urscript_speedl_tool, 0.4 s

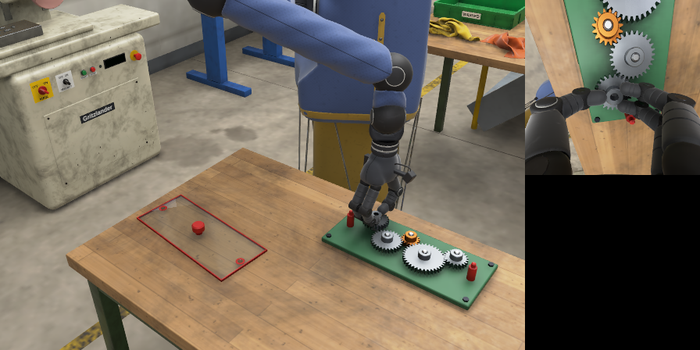R 246 827 1080, -4 100 -7, -76 -8 -65, 17, tips 0 -20 157, 15 20 160, -15 19 160. Base. Camera 1754, -2 54 84, 100 4 0

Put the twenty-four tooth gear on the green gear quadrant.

speedl(in_tool([-0.003, -0.002, 0.036, 0.00, 0.00, 0.00]), a=5)
rq_move(252)
set_thumb([0.000, 0.000, 0.000])
set_index([0.000, 0.000, 0.000])
set_middle([0.000, 0.000, 0.000])
set_base([0.000, 0.000, 0.000])
